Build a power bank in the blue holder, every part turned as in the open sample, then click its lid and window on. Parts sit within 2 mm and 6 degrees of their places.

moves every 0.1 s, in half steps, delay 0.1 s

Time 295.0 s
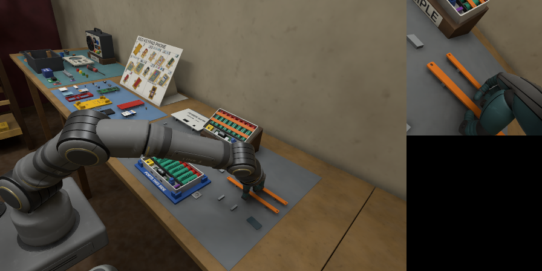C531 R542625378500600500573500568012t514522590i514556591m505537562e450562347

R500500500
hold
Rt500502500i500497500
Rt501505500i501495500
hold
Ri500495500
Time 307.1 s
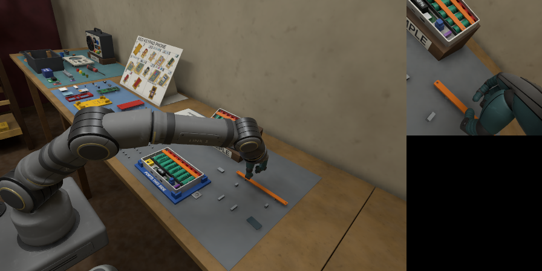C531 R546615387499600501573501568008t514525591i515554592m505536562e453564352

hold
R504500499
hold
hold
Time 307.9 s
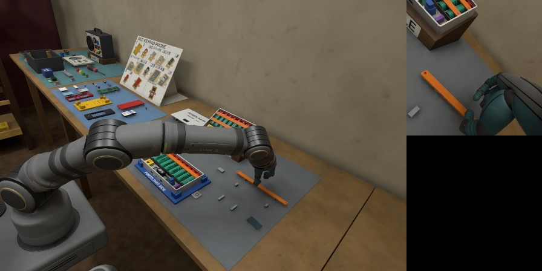C531 R551619386500600500573500568011t514523591i515556592m505536562e457569353

R500526500
R502522499
R500518500
R500512500
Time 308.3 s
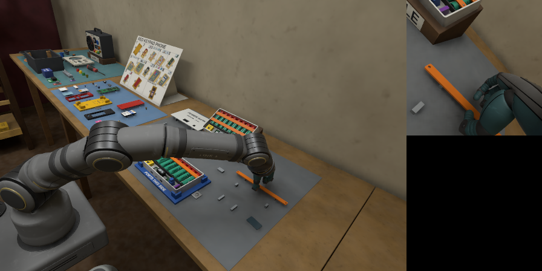C531 R551624386500600500573500569012t514522591i515557592m505536562e457570352

hold
R500502500
hold
hold
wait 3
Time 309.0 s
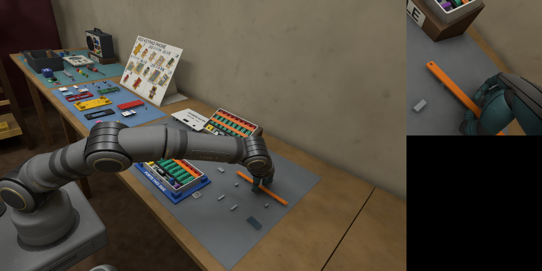C531 R551625386500600500573500568012t514522591i515557592m505536562e457570352

R498498501
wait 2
R500500500
hold
Rt500503500i500497500
Rt500505500i500495500
Ri500495500
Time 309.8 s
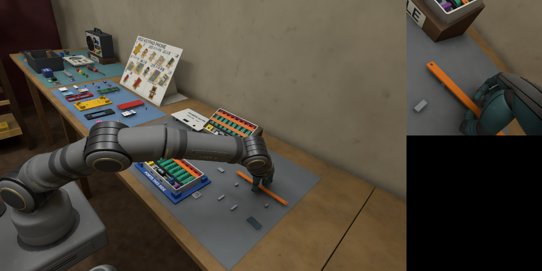C531 R551625386500600500573500568010t514523591i515555592m505536562e457570352

Ri500495500
Ri500495500
Rt500501500i500495500
Rt500502500i501495500
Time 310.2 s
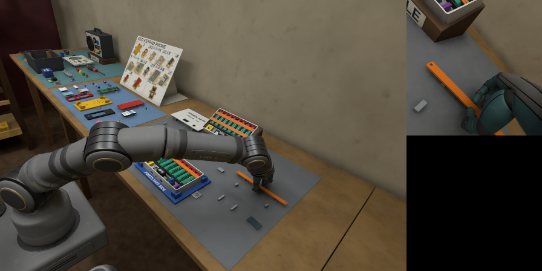C531 R551625386500600500573500568003t514527591i515549592m505536562e457570352

Rt500498499i500499499
Rt501501498i501497498m500500499
Rt501502498m500500497
Rt501504499i501497499
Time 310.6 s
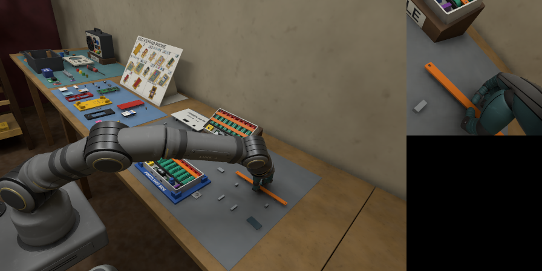C531 R551625386500600500573500568003t515527590i516547591m505537562e457570352

Rt500504499i500496499m500500497
Rm500500497
hold
R500500500i501496498m500500497
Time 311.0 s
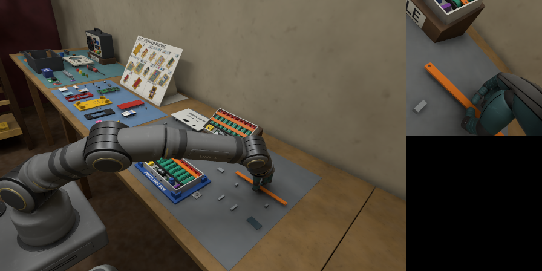C531 R551624386500600500573500568003t515527590i515547592m505537558e457570352

R500498500
R500494500
R500488500m500501498
R500482500
R500476500
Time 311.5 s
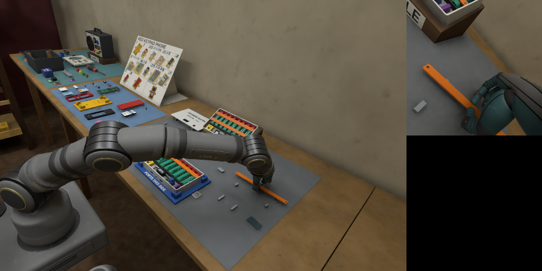C531 R550624386500600500573500568003t515527590i516547592m505537555e457570352

R496474501
R478470505
R454468510
R421470515501502502500
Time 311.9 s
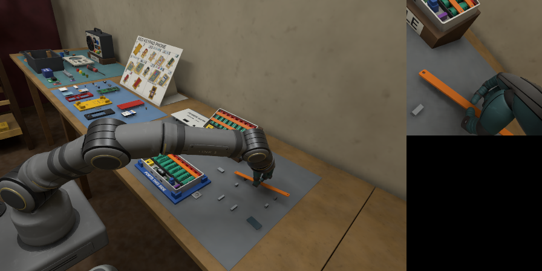C531 R549619386500600500573500568003t514527590i516547592m505538554e456568352

R396474520
R377478522503504503500
R370482523
R366486524503504503500
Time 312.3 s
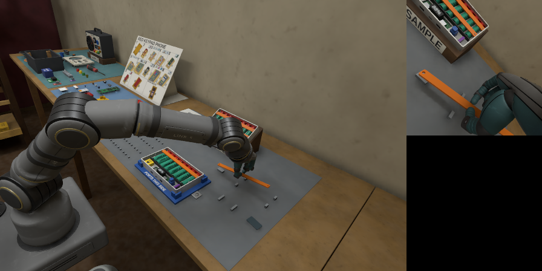C531 R530614390500600501574499567003t514527590i516547592m505538554e436550351

R367490526
R367492526501504504500
R369496524501502504500
R372500525502502506500
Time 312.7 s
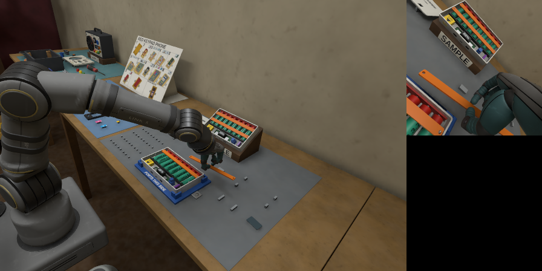C531 R510613394499600502575499566003t514527590i516547592m505538554e420542356

R377504522503502503500
R397508521503502503500
R422512516e419512547
R457510510
